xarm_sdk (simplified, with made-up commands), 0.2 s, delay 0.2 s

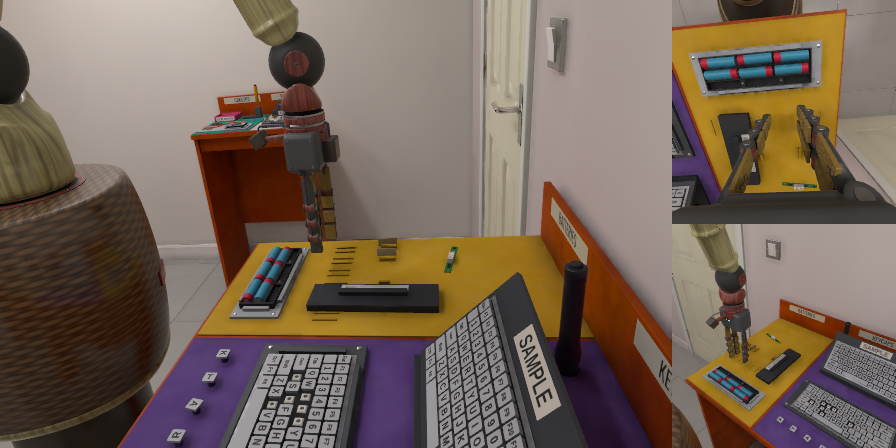R 476 -90 66, 0 0 -100, 44 90 0, 42. Camera 346 -828 394, 20 90 -39, 96 -25 -11
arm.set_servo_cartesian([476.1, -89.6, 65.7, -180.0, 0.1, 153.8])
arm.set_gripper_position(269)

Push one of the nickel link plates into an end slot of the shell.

arm.set_servo_cartesian([560.5, -92.7, 66.4, -180.2, 0.5, 152.5])
arm.set_gripper_position(90)
